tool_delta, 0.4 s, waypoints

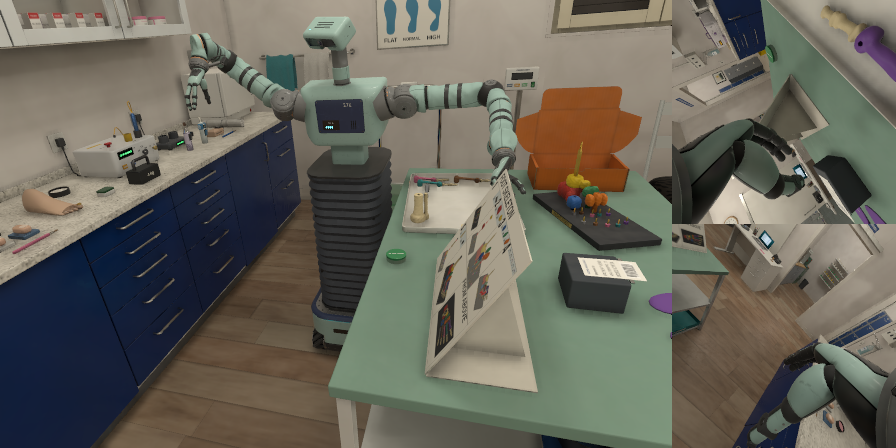R -474 204 1422, 0 100 0, -27 0 -96, 81, tips 13 -10 103, 18 89 104, 3 90 105. L 462 453 1047, 41 41 -81, 90 -8 42, 29, tips 12 -18 104, 18 -60 105, 4 -60 106. Base. Camera 600, -3 44 90, 100 8 0

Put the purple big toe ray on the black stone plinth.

R500500500500500500500t500500500 L549512460477562430499t500500500i500500500m500501500 B500500500
